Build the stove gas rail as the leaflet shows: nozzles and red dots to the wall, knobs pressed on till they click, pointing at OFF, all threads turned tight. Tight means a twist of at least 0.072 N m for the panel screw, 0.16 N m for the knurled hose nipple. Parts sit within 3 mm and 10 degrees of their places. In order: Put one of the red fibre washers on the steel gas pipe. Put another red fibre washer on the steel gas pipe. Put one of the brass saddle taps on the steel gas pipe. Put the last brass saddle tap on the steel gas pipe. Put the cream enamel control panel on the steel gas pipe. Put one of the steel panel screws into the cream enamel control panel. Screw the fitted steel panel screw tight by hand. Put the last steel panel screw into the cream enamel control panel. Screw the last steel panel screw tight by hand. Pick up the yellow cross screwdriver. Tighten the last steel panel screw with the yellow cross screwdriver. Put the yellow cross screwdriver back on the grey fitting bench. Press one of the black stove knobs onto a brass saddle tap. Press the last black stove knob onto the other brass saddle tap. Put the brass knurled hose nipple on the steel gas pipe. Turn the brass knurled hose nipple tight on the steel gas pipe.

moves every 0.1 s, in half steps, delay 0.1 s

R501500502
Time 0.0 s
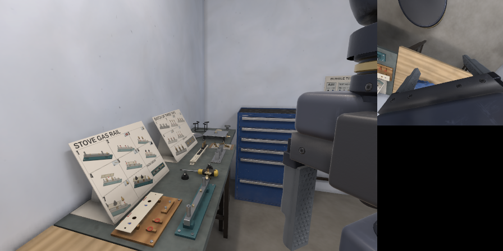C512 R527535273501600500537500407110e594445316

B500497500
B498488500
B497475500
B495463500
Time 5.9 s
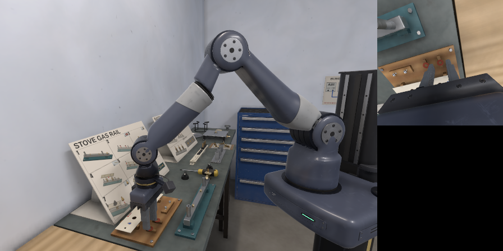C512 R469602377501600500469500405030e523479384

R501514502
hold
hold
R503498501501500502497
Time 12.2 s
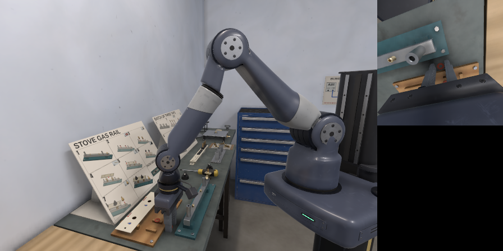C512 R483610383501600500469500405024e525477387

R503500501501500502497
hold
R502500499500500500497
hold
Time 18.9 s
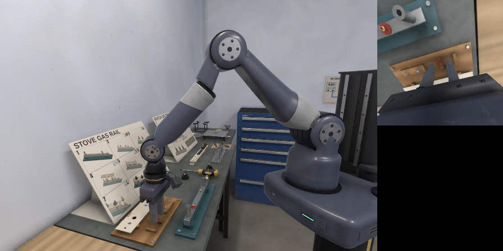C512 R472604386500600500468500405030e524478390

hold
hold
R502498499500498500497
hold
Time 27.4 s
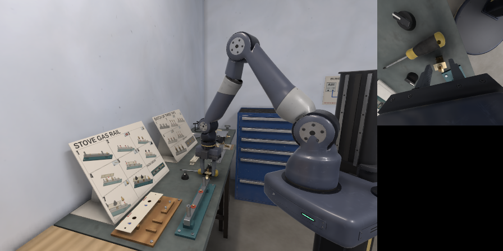C512 R520601458500600500586500449044e549467434

hold
hold
R499500498500500500492
hold
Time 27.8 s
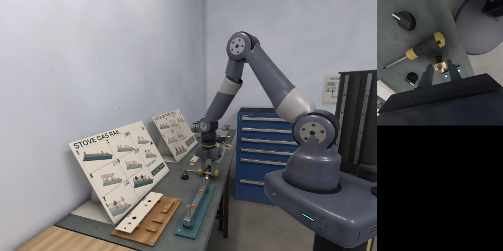C512 R520601458500600500586500449032e549467434

R502500499500500500492
R502500499
hold
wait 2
R500490500
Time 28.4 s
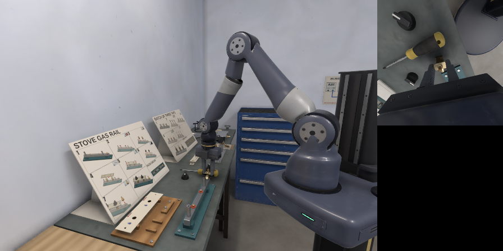C512 R520601458500600500586500449029e549467434

R500476496500504500500
R497456486500512500500
R493440470500524500500
R488432451500544500500
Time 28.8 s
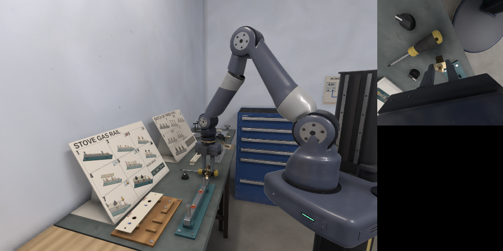C512 R519594456500600500583500444029e551463431

R483432432500562500500
R480440418500574500500
R480456411498578501500
R479476408498582501500
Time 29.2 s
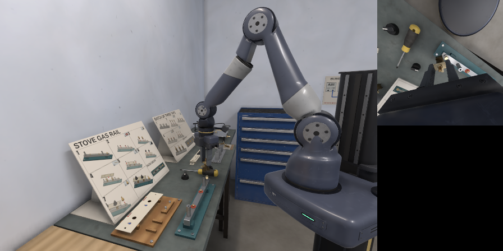C512 R516581441500600501547500412029e558454418

R477492410498582501500
R479504416498576501500
R481512426498568501500
R485524444498552501500
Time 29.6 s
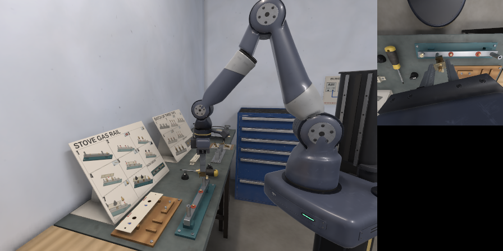C512 R511580422500600501490501401029e558452407

R491534463498534501500
R497532480498518501500
R500522494
R500510500
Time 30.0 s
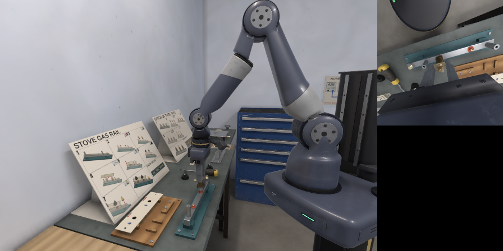C512 R509586415500600500468500405029e552454405

hold
hold
R501502502
R501508502
R503514501500498500500
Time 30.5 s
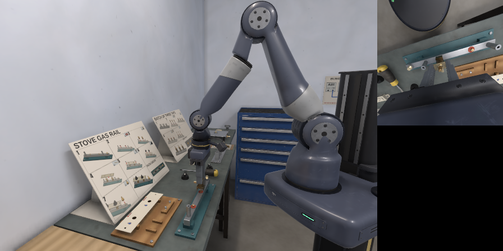C512 R509587415500600500468500405029e551455405

R502518499
R500516500
R500510500
R500504500
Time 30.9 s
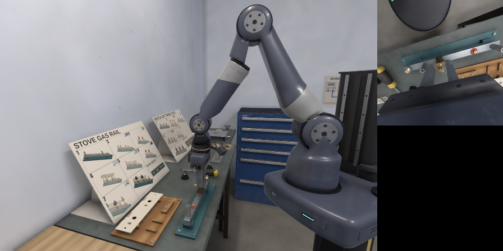C512 R509591415500600500469500405029e548457406

hold
hold
R500502500500500500512
hold
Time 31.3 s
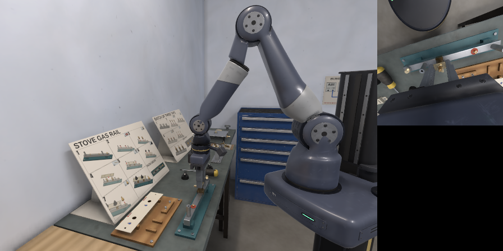C512 R509591415500600500469500405030e547457406

hold
hold
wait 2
R503490501
R503480501
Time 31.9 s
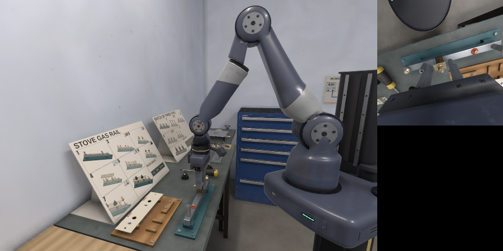C512 R509591415500600500469500405041e547458406

R502466499
R501458502
R501462508
R501474519501498502500
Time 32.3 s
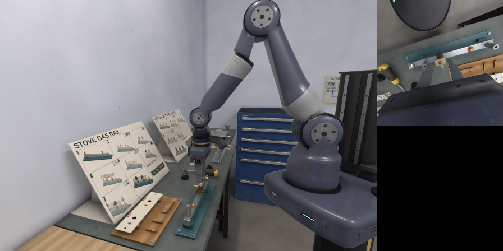C512 R509584415500600500469500405041e553454405

R495488534502496506500
R490496547503492508492
R483500564504486511500
R477500577504484518492
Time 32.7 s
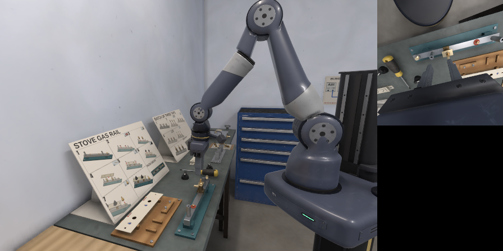C512 R507581424496600501473500404034e556453407

R469498588505484524492
R461498596506486528492
R455498598507490531495
R450496600506494534500
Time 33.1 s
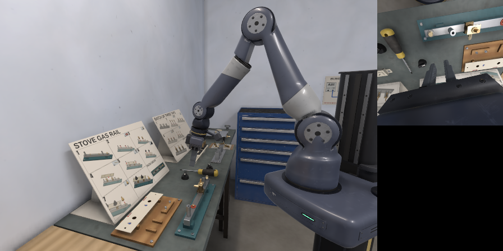C512 R500581443477597503484499401020e556455416

R450496600506498534500
R450496602506500534500
R449498600505504532500
R448502602506508534500
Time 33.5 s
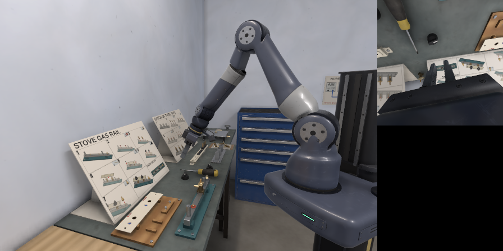C512 R489581465454588506486499401020e555460428

R448506602506510534500
R449510598508510533500
R448512590508510533500
R444516580508512533500
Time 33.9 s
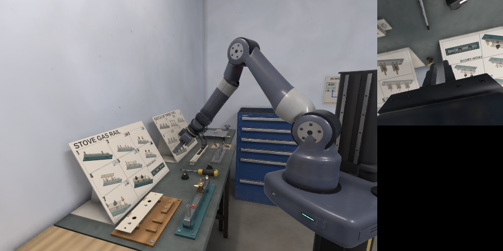C512 R478583487434574514478500402020e551469441

R441518566507512531500
R443520553508512527500
R446518539508510521500
R450518525506508515500
